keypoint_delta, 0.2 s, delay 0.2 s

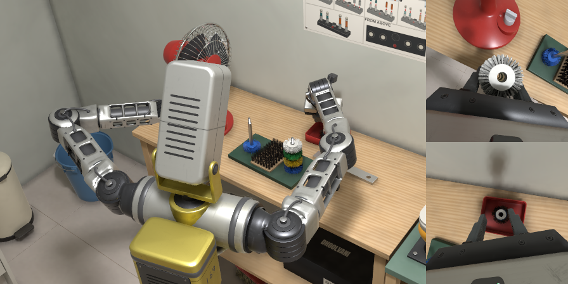R 232 1166 1542, 14 87 47, 95 0 -30, 47. L -202 1159 1495, 22 87 45, 90 0 -43, 56. Base. Camera 1247, -7 62 78, 99 11 0

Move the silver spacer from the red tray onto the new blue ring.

R508507504501499499501498500 L500500500491500504509500496 B500500500
